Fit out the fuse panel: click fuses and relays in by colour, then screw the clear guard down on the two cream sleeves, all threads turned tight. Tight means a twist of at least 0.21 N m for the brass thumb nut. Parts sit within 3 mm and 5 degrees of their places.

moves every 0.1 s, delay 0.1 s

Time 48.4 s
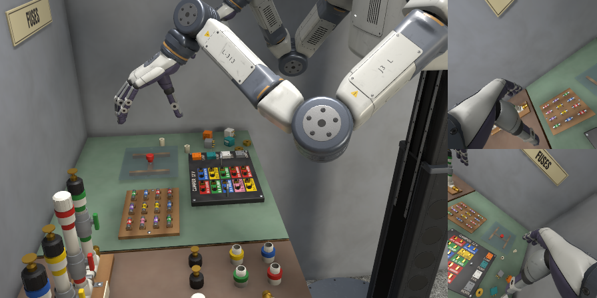C527 R491569544500600500401500488096t515488623i521606624m504606625r487607622l472604602e555582584 L460579454500600501599500512096t515512623i521394624m504394625r487393622l472396602e540567406

hold
Rm500498500
Ri498500500m500481499r500489501l500498501
Ri496500500m500456485r500458494l502476507
Ri495500500m502444462r502436467l506446496
Rm502458456r503449447l507439468
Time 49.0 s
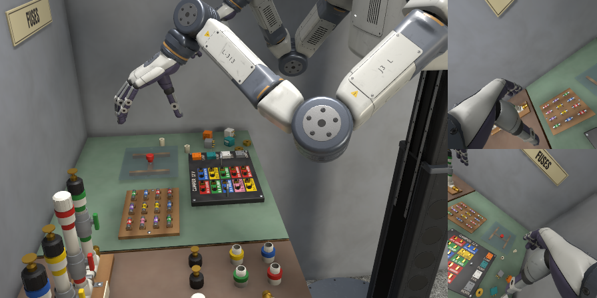C527 R491569544500600500401500488086t515488623i518605624m504573618r487578620l473590608e555582584 L460579454500600501599500512096t515512623i521394624m504394625r487393622l472396602e540567406

Ri498500500m502482468r502476456l504462454
Rl502488463
Rm500499494l500500483
Rm500500496r500501495l501500494
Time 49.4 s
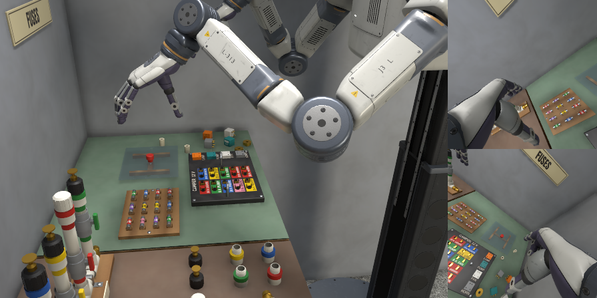C527 R491569544500600500401500488072t515488623i516605624m506544578r490540571l478539563e555582584 L460579454500600501599500512096t515512623i521394624m504394625r487393622l472396602e540567406

Rr500500498 B500504500
Rm500500498r500500498 B500515500
Rr500500498 B500530500
Rr500500498 B500545501
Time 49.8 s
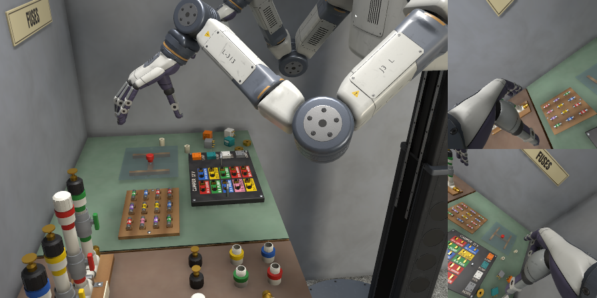C527 R491569542500600499401500488072t515488623i516605624m506544575r490540568l479539560e555582582 L460579452500600500599500512096t515512623i521394624m504394625r487393622l472396602e541567404

B500555501
B501562501
B501564501
B500561501
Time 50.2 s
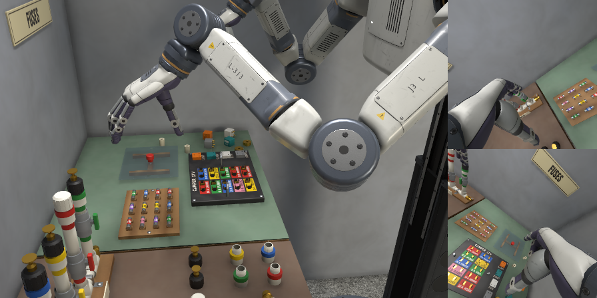C527 R494569517500600500401500488072t515488623i516605624m506544574r490540566l479539559e557582562 L463579427500600501599500512096t515512623i521394624m504394625r487393622l472396602e543567384

B500554501
B500543500
B500530500
B500514500
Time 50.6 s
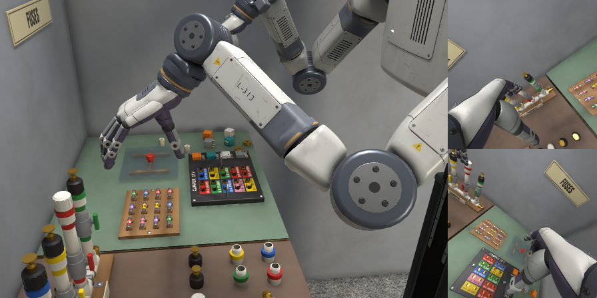C527 R496569496500600500401500488072t515488623i516605624m506544574r490540566l479539559e560582539 L466579405500600501599500512096t515512623i521394624m504394625r487393622l472396602e546567361

hold
hold
hold
hold
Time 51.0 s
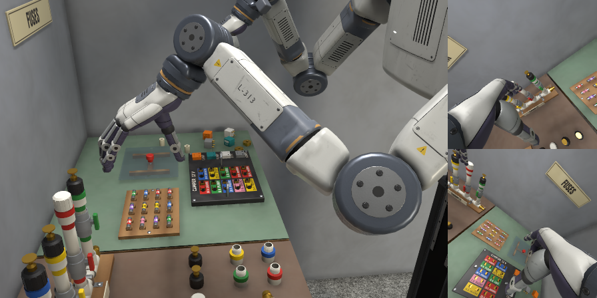C527 R496569496500600500401500488072t515488623i516605624m506544574r490540566l479539559e560582535 L466579405500600500599500512096t515512623i521394624m504394625r487393622l472396602e546567357

hold
hold
hold
hold
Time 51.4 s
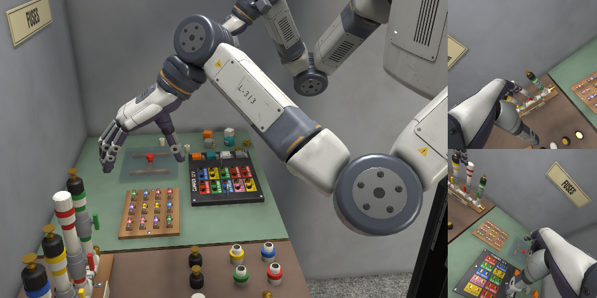C527 R496569494500600500401500488072t515488623i516605624m506544574r490540566l479539559e560582535 L466579404500600501599500512096t515512623i521394624m504394625r487393622l472396602e546567357

hold
hold
hold
R500503499e500503500 L500503499e500503500
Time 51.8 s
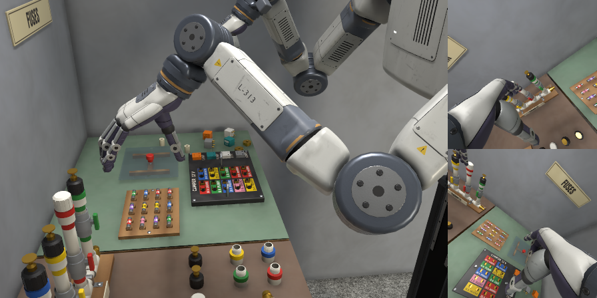C527 R496569495500600500401500488072t515488623i516605624m506544574r490540566l479539559e560582535 L466579404500600501599500512096t515512623i521394624m504394625r487393622l472396602e546567357

R500510500e500510500 L500510500e500510500
R500518501e500518500 L500518501e500518500
R500526501e502524500 L500526500e501524500
R499531500e505527501 L499531500e502527500
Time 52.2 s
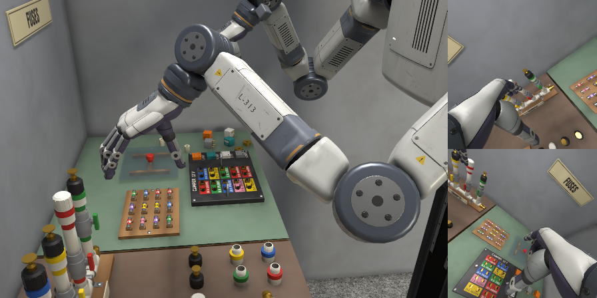C527 R496573495500600500401500488072t515488623i516605624m506544574r490540566l479539559e560585535 L466584404500600501599500512096t515512623i521394624m504394625r487393622l472396602e546571357

R500529499e503526500 L500529500e502526500
R500525500e501524500 L500525500e501525500
R501522500e499523500 L500522500e500523500
R500522500e499523500 L500522500e500523500
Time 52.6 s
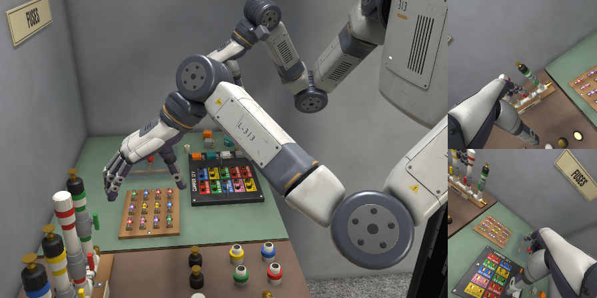C527 R496584495500600500401500488072t515488623i516605624m506544574r490540566l479539559e562595535 L466594404500600501599500512096t515512623i521394624m504394625r487393622l472396602e547581357

R500523500e499523500 L500523500e500523500
R500524500e500524500 L500524500e500524500
R500521500e497523500 L500521500e499523500
R500514500e494518499 L500514500e497518500
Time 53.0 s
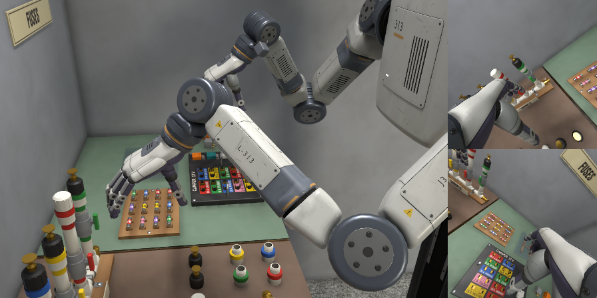C527 R496593495500600500401500488072t515488623i516605624m506544574r490540566l479539559e562604536 L466603404500600501599500512096t515512623i521394624m504394625r487393622l472396602e547590357

hold
hold
hold
hold
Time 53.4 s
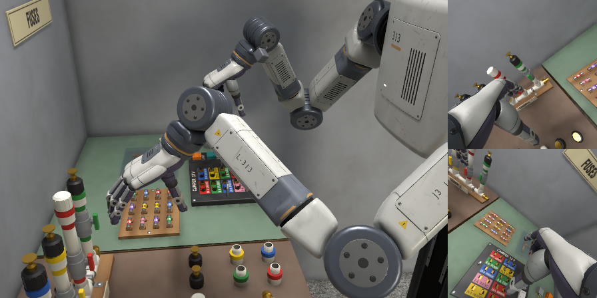C527 R496595495500600500401500488072t515488623i516605624m506544574r490540566l479539559e560609535 L466605404500600501599500512096t515512623i521394624m504394625r487393622l472396602e546594357

hold
R496505497t500503501i500497501e501497506 L509500489
R492510495t500512501i500489501e501494511 L519499478
R490512493i500489501e500495509 L529498466
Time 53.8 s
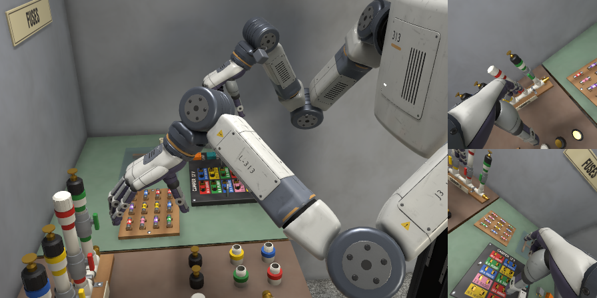C527 R495597494500600500401500488069t515489623i516604624m506544574r490540566l479539559e560609536 L468605402500600500599500512096t515512623i521394624m504394625r487393622l472396602e547594357

R489512492t500513500i500487500 L534498460
R488513491t500511500i500487500 L537498457
R487515491t500513500i500487500 L537498456
R486517490t500514500i500487500 L537498457
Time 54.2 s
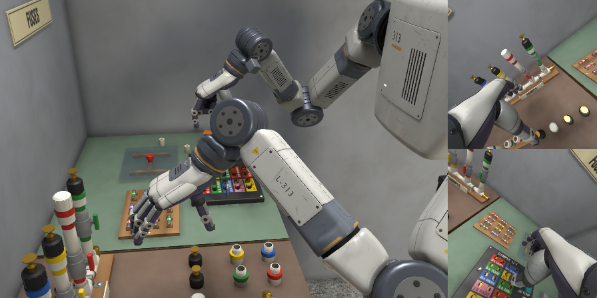C527 R491601491500600500401500488044t515506624i516586625m506544574r490540566l479539559e560608537 L481605387500600501599500512096t515512623i521394624m504394625r487393622l472396602e558597344

R485518490t500512500i500488500 L537498457
R484518489t500510500i500488500 L537498457
R484518489t500509500i500489500 L536498457
R484518489t500509500i500489500 L535498458
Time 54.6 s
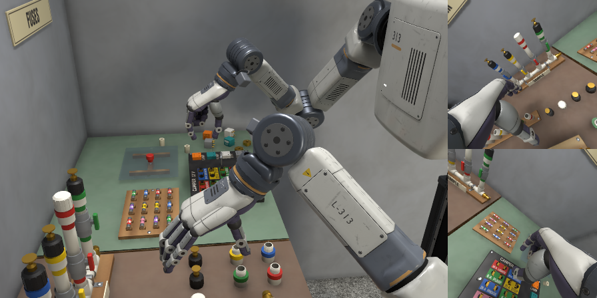C527 R485608487500600500401500488022t515520624i516571625m506543574r490540566l479539559e559609534 L495604371500600500599500512096t515512623i521394624m504394625r487393622l472396602e574597330

R484518489t500510500i499496500 L534497460
R484518489t500503500i500495500 L529498467
R484519489t500504500 L521498475
R484519489t500504499i500494499 L512500486
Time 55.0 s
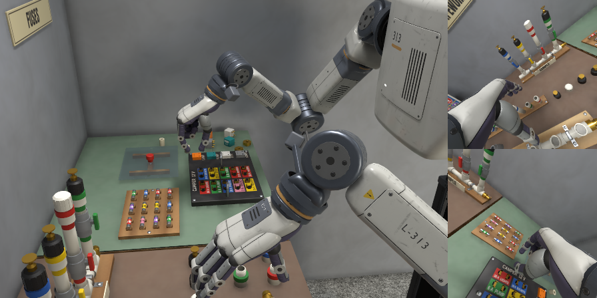C527 R479615483500600500401500488010t515529625i515563626m506543574r490540566l479539559e558611531 L507603357500600500599500512096t515512623i521394624m504394625r487393622l472396602e592591318

R483519489t502519494i503482493m500500498r500501498l500501498
R483518489t500506498i500494498m501500500r500501499l500501500
R483518489t501513496i502488496m500500498r500501498l500500498 L499500500
R484518489t499494502i499507503m500500501r500500501l500500501
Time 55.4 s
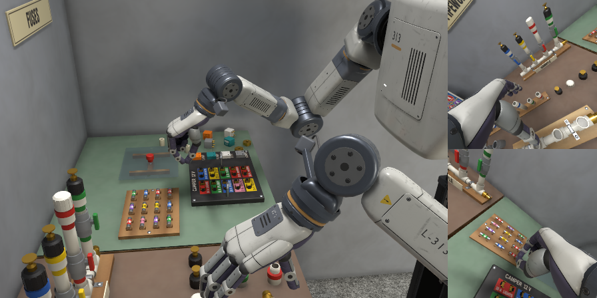C527 R473622479500600500401500488000t516539622i517552622m506543573r490540565l479540558e556612527 L509603355500600500599500512096t515512623i521394624m504394625r487393622l472396602e597589315

R484518489t499493503i498510503
R484519489
R484519489
R484518489t500499500
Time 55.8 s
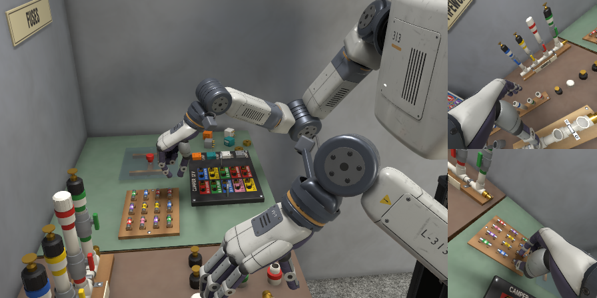C527 R467629475500600500401500488004t515533624i515561625m506544574r490540566l478540559e554612522 L509603355500600500599500512096t515512623i521394624m504394625r487393622l472396602e596589315

R485518489
R485517490
R487515491
R488513492
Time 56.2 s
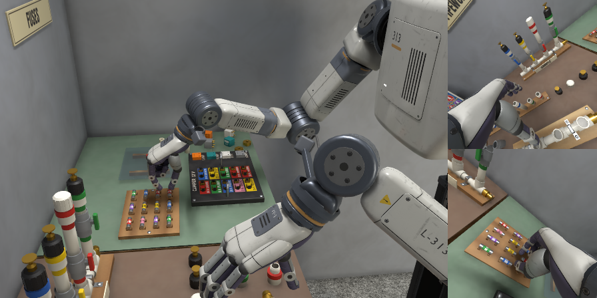C527 R461636470500600500401500488005t515532624i515561625m506544574r490540566l478540559e552612517 L509603355500600500599500512096t515512623i521394624m504394625r487393622l472396602e596589315

R490512493
R490511493
R491510494
R494506496
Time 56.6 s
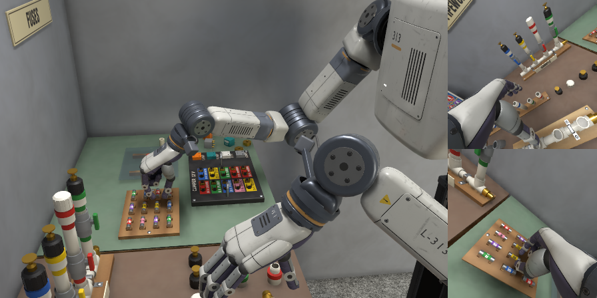C527 R457640468500600500401500488005t515532624i515561625m506544574r490540566l478540559e550612514 L509603355500600500599500512096t515512623i521394624m504394625r487393622l472396602e596589315

R498503498
hold
hold
R501505500500501500500
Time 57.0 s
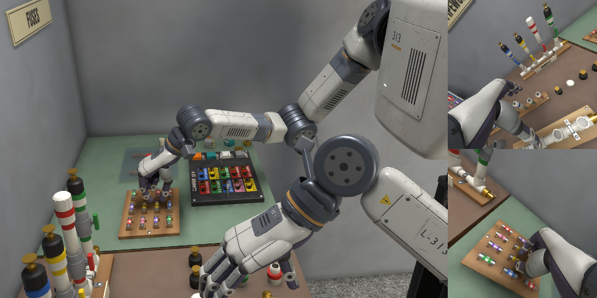C527 R456641467500600500401500488005t515532624i515561625m506544574r490540566l478540559e549612513 L509603355500600500599500512096t515512623i521394624m504394625r487393622l472396602e596589315

R501510501
R501513500
R500512501
R500509500
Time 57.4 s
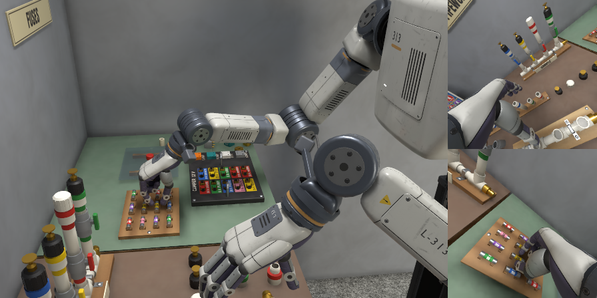C527 R456645467500600500401500489005t515532624i515561625m506544574r490540566l478540559e550612512 L509603355500600500599500512096t515512623i521394624m504394625r487393622l472396602e596589316

R500506500t500505500i500495500
hold
Rt500505500i501495500
Rt500501500i500498500
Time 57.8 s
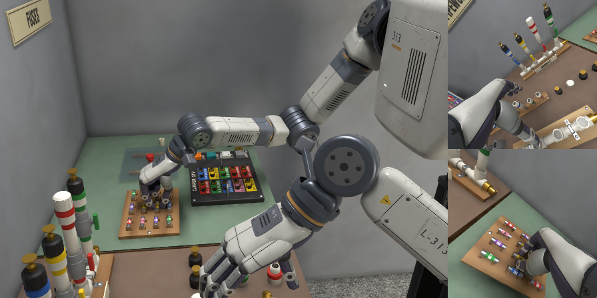C527 R456647467500600500401500489001t515535625i516558626m506544574r490540566l478540559e551613512 L509603355500600500599500512096t515512623i521394624m504394625r487393622l472396602e596589316

Rt501505498i501494498m500500499r500500499
Rt501509497i502490496m500500497r500500497l501500498
R500499500t501511496i502488495
R500494500i502490496m500500497r500500497l501500497
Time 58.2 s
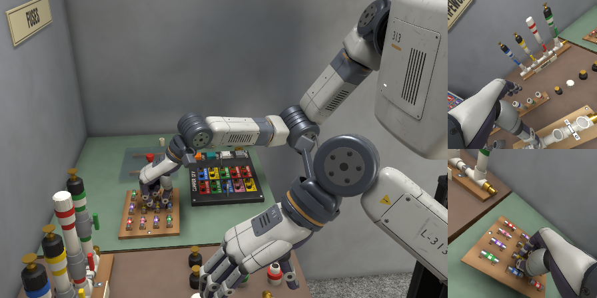C527 R456647467500600500401500489000t515536624i516556625m506544572r490540564l479540558e551613512 L509603355500600500599500512096t515512623i521394624m504394625r487393622l472396602e596589316

R501488501t501512496m500500497r500500497
R509479505m500500497l500500498
R521474510m500500497r500500497l500500498
R540480518
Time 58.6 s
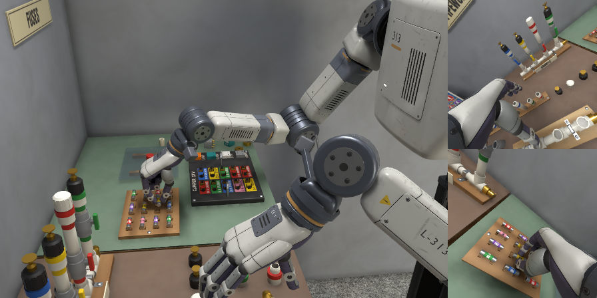C527 R458642468500600500401500489000t515536624i517556625m506544569r490540561l479540555e550613513 L509603355500600501599500512096t515512623i521394624m504394625r487393622l472396602e596589316

R555491525m500500497r500501497l500501498
R565500529 L501500501499500500500
R566500530t502511497i501490497m500500497r500501498l500501498
R567501529e559498542 L500500500
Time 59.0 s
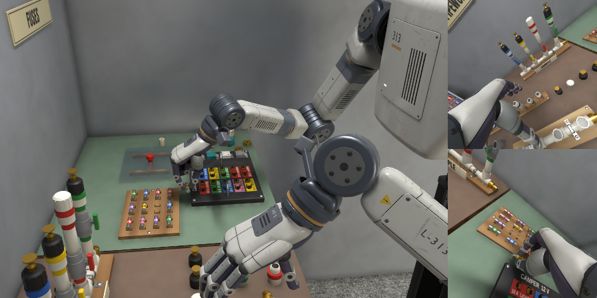C527 R478638477499600500401499489000t515537624i517556625m506544566r490541558l478541553e564616524 L509603355500600500599500512096t515512623i521394624m504394625r487393622l472396602e596589316

R567501529m500501498r500501498l500501498
R567501529
R564502529
R553508524m500500499r499501499
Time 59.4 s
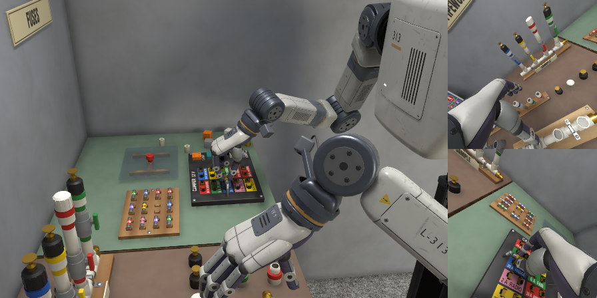C527 R503638489499600500401499489000t515537624i516557625m506545564r490542556l478542551e587614540 L509603355500600500599500512096t515512623i521394624m504394625r487393622l472396602e596589315

R537514516
R519513508
R507507503
hold
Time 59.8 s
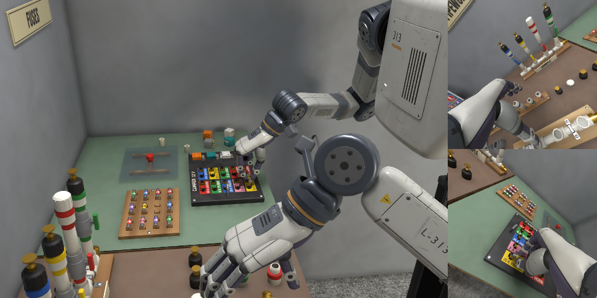C527 R516642494499600500401499489000t515537624i516557625m506545563r490542556l478542551e605607548 L509603355500600500599500512096t515512623i521394624m504394625r487393622l472396602e596589315

hold
hold
R500503500500504500500
R500506501500507500500
R500507500
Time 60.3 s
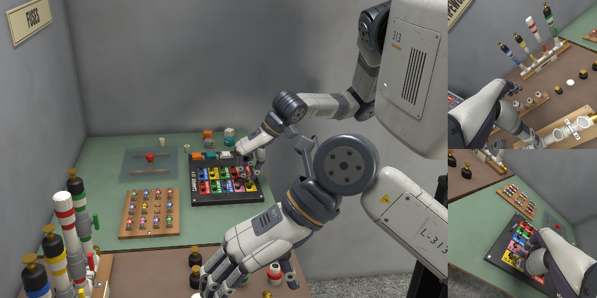C527 R516642495500600500400500490000t515537624i516557625m506545563r490543556l478542551e605608548 L509603355500600500599500512096t515512623i521394624m504394625r487393622l472396602e596589316

R500505500500503500500t502508497i501492497
R500503500t501502500i501496499
Rt500498500i500500499
Rt500496500i500502500
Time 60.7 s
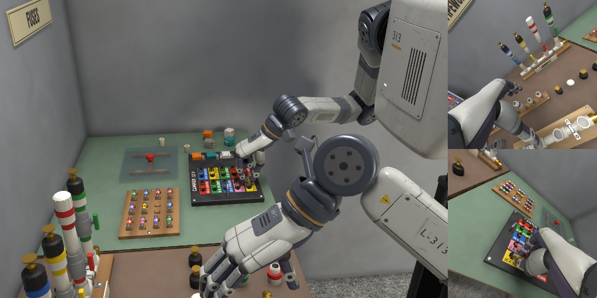C527 R516644495500600500400500496000t515538624i516558626m506545563r490543556l478542551e607609545 L509603355500600500599500512096t515512623i521394624m504394625r487393622l472396602e596589316

Rt500495500i500504500
Ri500503500
hold
Ri499501500m500499504r500500503l501498502
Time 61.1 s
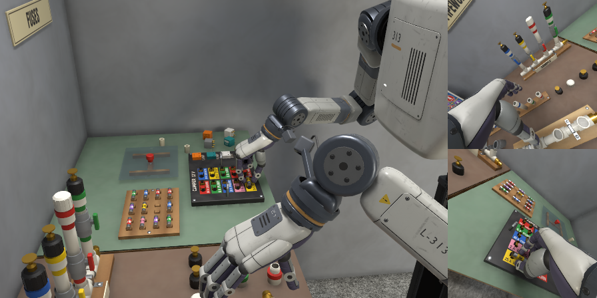C527 R516644495500600500400500496005t515533624i516561626m506545563r490543556l478542551e607609545 L509603355500600500599500512096t515512623i521394624m504394625r487393622l472396602e596589316

R500498500t500499500r500499503l501497503
R499493500m500499508r500498507l501498505
R499487501r500499504
R499488501l500500502
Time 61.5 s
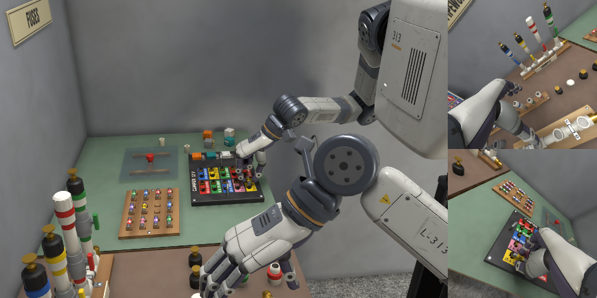C527 R516644495500600500400500496006t515532624i515562626m507543567r490541560l479539554e607609545 L509603355500600500599500512096t515512623i521394624m504394625r487393622l472396602e596589316

R500494501500500499500m500500502r500500502l500500502
Rm500500502
Rt500504500i501494500m500500503r500499504l501500503
hold
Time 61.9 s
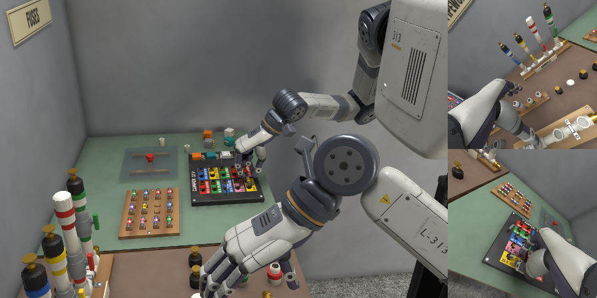C527 R516640495500600500400500496006t515532624i515562626m507543572r490541563l478539557e605609546 L509603355500600500599500512096t515512623i521394624m504394625r487393622l472396602e596589316

Rt500504500i501494500
Rt500504500i500494500
Ri500494499
Rt500504500
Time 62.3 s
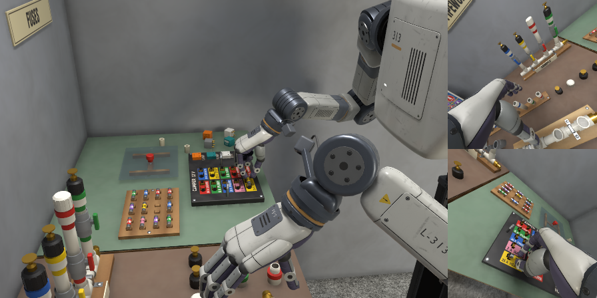C527 R516641495501600500400501496000t515536624i516556626m507543574r490540566l479539559e605609546 L509603355500600500599500512096t515512623i521394624m504394625r487393622l472396602e596589316

R500501500t500504500
R500505500t500504500i500499500
R500510500t500502500i500499500
R500512500t500505498i501494498m500500499r500500499
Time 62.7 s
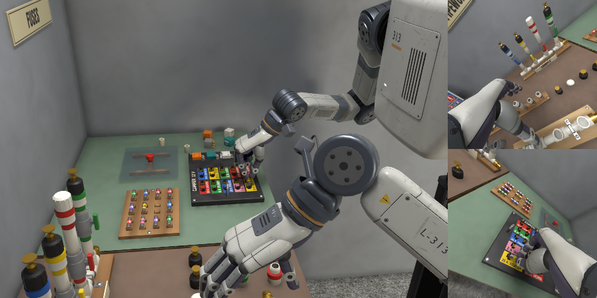C527 R516641495501600500400501496000t515540625i516553626m507543574r490540566l479539559e605609546 L509603355500600500599500512096t515512623i521394624m504394625r487393622l472396602e596589316

R500513500t501510496i502489496m500500497r500500497l500500498
R501516500t501508497i502492497
R502518500m500500497r500500497l501500497
R502516500m500500497r500500497
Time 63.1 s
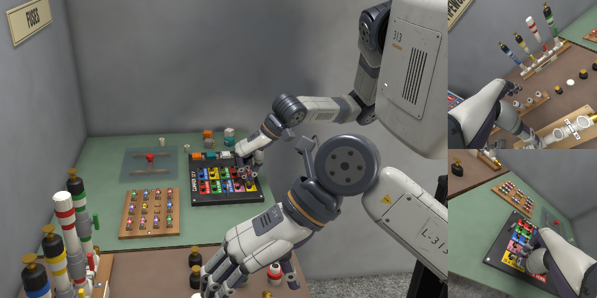C527 R515644495499600500400499496000t515540624i517552625m507543572r490540564l479539558e606609545 L510603355500600500599500512096t515512623i521394624m504394625r487393622l472396602e596589316

Rm500500497l500501498
hold
Rm500501498r500501498l500501499
hold
R501509500500500498500t501504499i500496499r500501500
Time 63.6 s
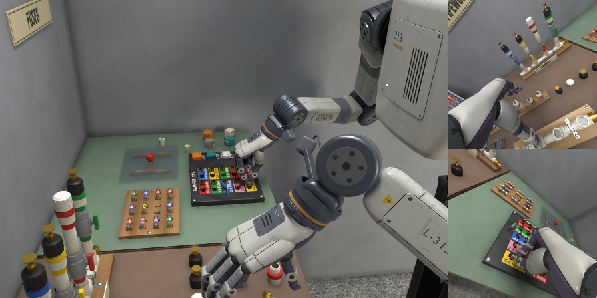C527 R515644495499600500400499496000t514540624i517552625m507544568r490540561l478540555e607609545 L510603355500600500599500512096t515512623i521394624m504394625r487393622l472396602e596589316

R500496500500500499500t500501500i500499500m500499501r500499501
R493485496500500500500t500498500i500502500
R481477488t500495500i500504500
R466474478500499500500t501492500i499510500m500500503r500500502l500500502
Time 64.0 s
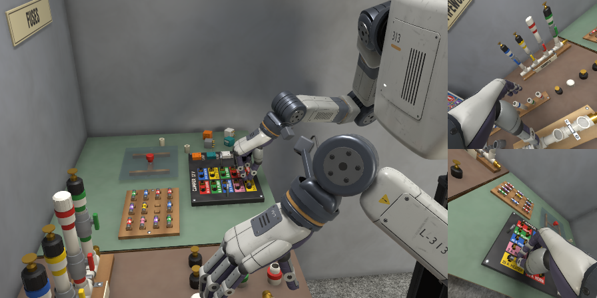C527 R514641494499600500400499496000t514539624i517553626m507543568r490540561l479540555e605610545 L509603355500600500599500512096t515512623i521394624m504394625r487393622l472396602e596589315

R454477470t501492500i499510500m500500504r500500502
R446482465500498500500i498507500m500500504r500500502
R443489463500498500500r500500502l500500502
R442495462500498500500m500500502r500500502
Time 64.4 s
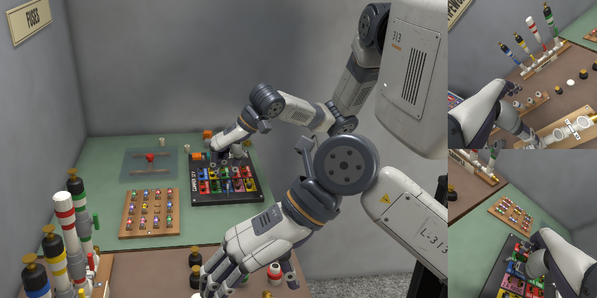C527 R497633482499600500400499494007t515531624i516563625m507543572r490540563l478540557e584616535 L509603355500600500599500512096t515512623i521394624m504394625r487393622l472396602e596589315

R443498462500498500500r500500502
R442500461500498500500
R441503462500498500500l500499501
R442509462
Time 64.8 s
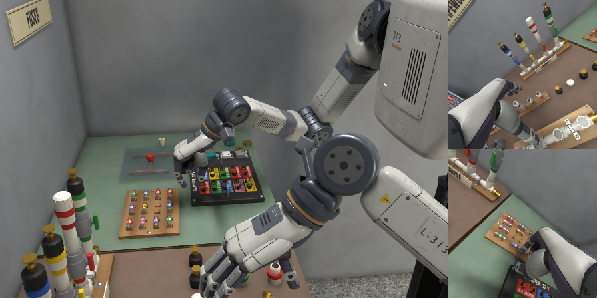C527 R475632468500600500400500491008t515530624i515563626m507543574r490540565l478540558e562616519 L509603355500600500599500512096t515512623i521394624m504394625r487393622l472396602e596589315

R444516463500498500500e457482470
R451521467l501500501e461479480
R460523475500499501500e466478489
R473519483e478483494
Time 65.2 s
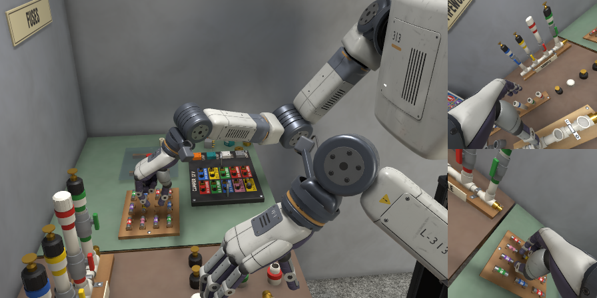C527 R455638454501600501401501489008t515530624i515563626m507543574r490540566l479539559e544610507 L509603355500600500599500512096t515512623i521394624m504394625r487393622l472396602e596589315

R487511493
hold
R501502501
hold
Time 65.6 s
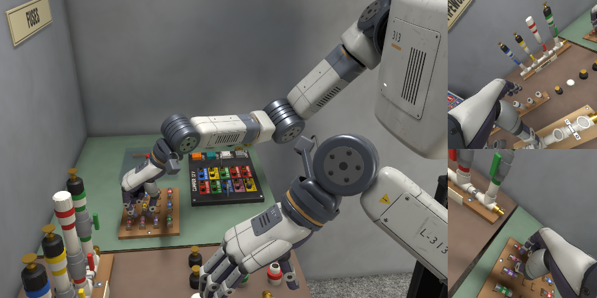C527 R450641451501600500401501489008t515530624i515563626m507543574r490540566l479539560e538605505 L509603355500600500599500512096t515512623i521394624m504394625r487393622l472396602e596589316

hold
R500505500
R500509500499500501500
R500513500
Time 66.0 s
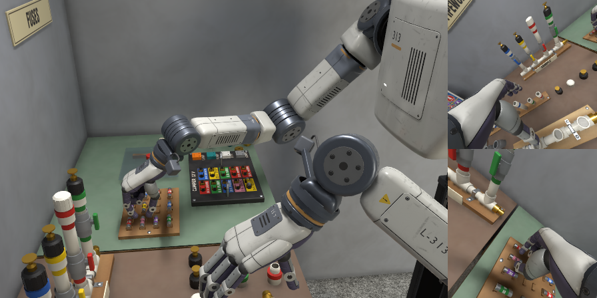C527 R450642451500600500401500489008t515530624i515563626m507543574r490540566l479539560e539606505 L509603355500600500599500512096t515512623i521394624m504394625r487393622l472396602e596589316

R500513501
R500509500
R500506500
hold
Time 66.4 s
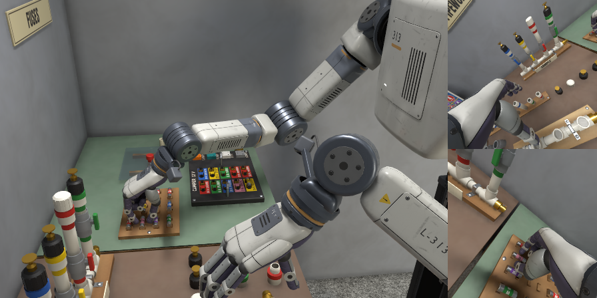C527 R450647451500600499401500489008t515530624i515563626m507543574r490540566l479539560e540607505 L509603355500600500599500512096t515512623i521394624m504394625r487393622l472396602e596589316

hold
hold
Rt500504500i501495500
hold
Ri501494500
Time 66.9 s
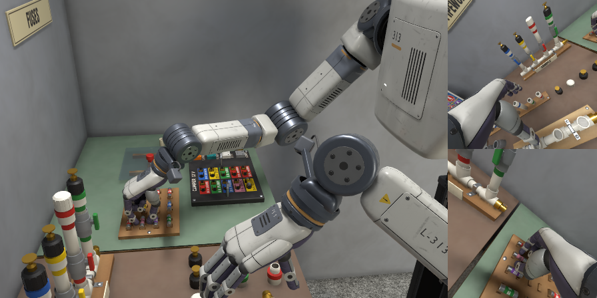C527 R450647451500600499401499489005t515532624i516561626m507543574r490540566l479539560e540607504 L509603355500600500599500512096t515512623i521394624m504394625r487393622l472396602e596589316

Rt500503500i501494500
Rt499503500i500494500
Rt500499500i500498499
Rt500504499i500494498r500501500l500500499
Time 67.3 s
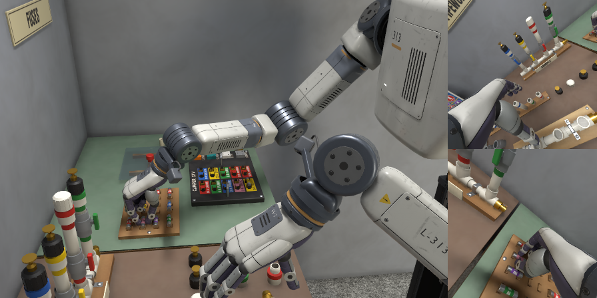C527 R450647451499600499401499489001t515534624i516556627m507543574r490540566l479539560e540607505 L509603355500600500599500512096t515512623i521394624m504394625r487393622l472396602e596589316

Rt501509497i502491496m500500497r500501498l500500497
Rt501512496i502489496r500500497
Rm500500497r500500497
R500497500t501511497i502489496m500500497r500500497l501501498
